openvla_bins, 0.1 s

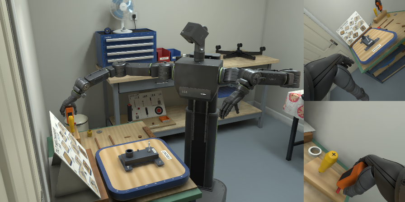R -503 80 1736, 1 93 37, -94 14 -33, 55, tips 12 4 105, 17 72 105, 3 71 105, -10 71 102, -23 70 93. L 371 61 1364, 2 93 37, 92 -16 35, 81, tips 13 10 103, 18 -89 104, 3 -90 105, -11 -90 102, -24 -88 86. Base. Camera 890, -1 -93 -36

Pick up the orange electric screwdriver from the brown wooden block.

128 128 128 128 128 128 152 128 128 128 128 126 128 128 127 128 128 127 128 128 128 128 128 128 128 128 128 128 255 128 128 128 128 128 128 128 128 128 128 128 128 128 128 128 128 128 128
